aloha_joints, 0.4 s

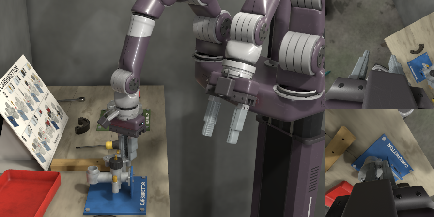R joints -16 36 36 84 1 24 168, 443 -77 925, -1 1 -100, -45 89 1, 17. L joints 20 -7 36 104 1 22 0, 442 325 1153, 39 14 -91, 34 -94 0, 49. Torso joints 815. Base. Camera 1028 1010 1583, -50 -77 -39, -84 54 0
[0.342, -0.118, 0.630, 1.813, 0.010, 0.385, -0.007, 0.52, -0.277, 0.634, 0.621, 1.464, 0.019, 0.426, 2.939, 0.18, 0.815, 0.000, 0.000, 0.000]

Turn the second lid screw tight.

[0.342, -0.117, 0.630, 1.812, 0.010, 0.385, -0.008, 0.52, -0.276, 0.634, 0.618, 1.462, 0.012, 0.435, 2.835, 0.24, 0.815, 0.000, 0.000, 0.000]
